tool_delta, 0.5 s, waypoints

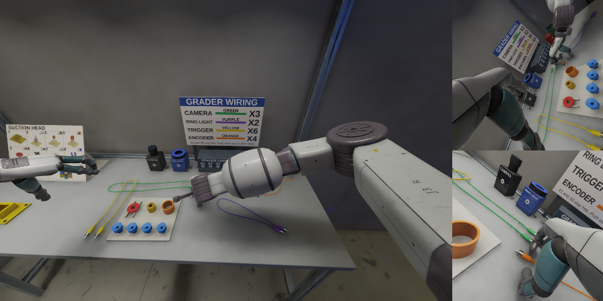R -137 605 474, -6 99 9, -26 -11 96, 24, tips 24 27 134, 25 89 135, 8 54 92. L -521 376 350, -5 92 38, -74 23 -64, 119, tips 21 14 152, 30 -130 154, 6 -130 154. Base. Camera 1492, 0 57 82, 100 0 0

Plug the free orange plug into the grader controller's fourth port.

R501499508500500500501t500500500i499500500m500500500 L500500499t500500500i500500500m500500500 B500500500
